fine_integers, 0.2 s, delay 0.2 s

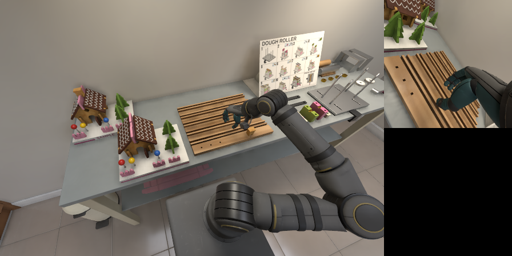R 352 -143 978, 0 1 -100, 96 27 0, 31, tips 13 18 104, 18 61 105, 3 61 105. Base. Head -18 52. Camera 10 135 1468, 59 -19 -79, -31 -95 0
35167,-14250,97760,-18967,-25000,-112,3120,1277,1762,10411,1795,6144,10478,330,6138,10509,0,0,0,-3136,9068

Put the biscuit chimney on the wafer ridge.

33361,-23333,95382,-21999,-22437,24,3153,1299,1751,10407,1792,6151,10476,335,6155,10503,-15,-2,0,-3135,9066
